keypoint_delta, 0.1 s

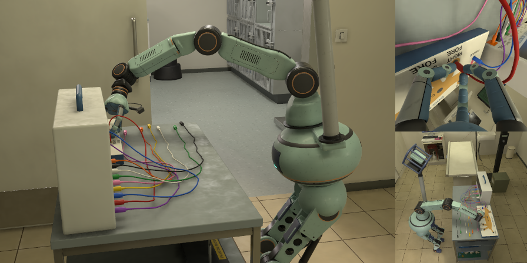R -322 547 1736, -15 68 -72, -32 -72 -61, 13, tips 0 -19 147, 11 7 147, -6 10 145. Base. Camera 621, 0 30 95, 100 1 0

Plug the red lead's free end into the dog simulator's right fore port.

R500513500496492492504511508t500500500i491494495m506494496 B500500500
